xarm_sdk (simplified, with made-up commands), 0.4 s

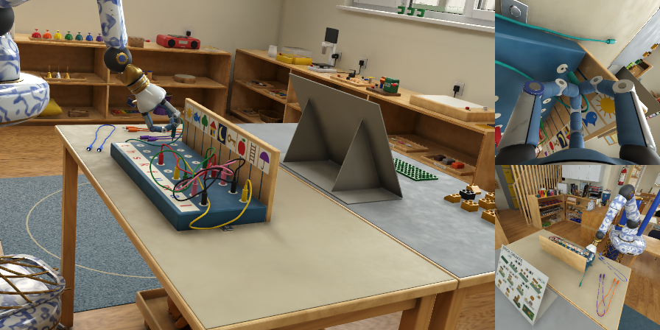R 418 -361 830, 58 -34 -74, 69 -28 67, 2, tips 0 -6 130, 10 4 132, -9 2 132. Base. Camera -654 -1544 1244, 73 61 -30, 66 -74 12
arm.set_servo_cartesian([417.9, -361.2, 830.4, 137.9, 3.9, 64.2])
arm.set_gripper_position(12)
arm.move_thumb(0.0, -6.4, 130.4)
arm.move_index(10.1, 4.2, 132.4)
arm.move_middle(-9.4, 2.0, 131.8)
base.move(0.0, 0.0, 0.0)

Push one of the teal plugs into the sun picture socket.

arm.set_servo_cartesian([417.7, -367.0, 823.8, 137.4, 9.1, 69.3])
arm.set_gripper_position(0)
arm.move_thumb(0.0, -3.8, 128.6)
arm.move_index(0.7, 0.1, 125.8)
arm.move_middle(0.6, 0.0, 125.8)
